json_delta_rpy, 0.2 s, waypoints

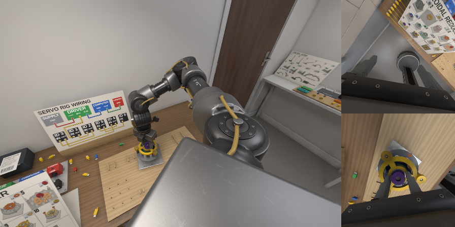R 423 -390 130, 0 0 -100, -100 -7 0, 42. L 521 359 445, 0 0 -100, 0 -100 0, 110. Base. Head -60 42. Camera 92 -73 756, 37 -64 -67, -87 -50 0

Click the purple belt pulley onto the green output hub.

{"right": {"position": {"x": 0.2, "y": -0.1, "z": 6.8}, "rotation": {"roll": 0.1, "pitch": 0.0, "yaw": 0.0}}, "left": {"position": {"x": 0.0, "y": 0.3, "z": 0.1}}}
